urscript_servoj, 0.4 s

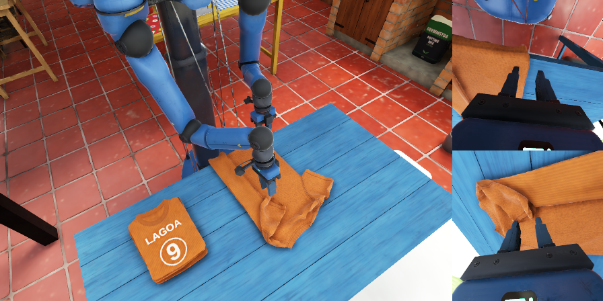R joints -27 16 103 -7 -106 -67, 523 -22 873, 25 0 -97, -97 -1 -25, 32. L joints -25 -26 140 -4 -107 23, 273 142 833, 14 0 -99, 0 100 0, 36. Torso joints 638. Base. Camera 863 -331 1676, -56 27 -79, 51 86 -7
servoj([-0.4630, 0.2845, 1.8033, -0.1151, -1.8541, -1.1621]) # right
rq_move(168) # right
servoj([-0.4286, -0.4585, 2.4417, -0.0628, -1.8590, 0.4100]) # left
rq_move(157) # left
set_torso([0.638])
set_base([0.000, 0.000, 0.0000])

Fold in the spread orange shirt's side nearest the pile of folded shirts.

servoj([-0.4523, 0.2754, 1.8067, -0.1032, -1.8525, -1.3704]) # right
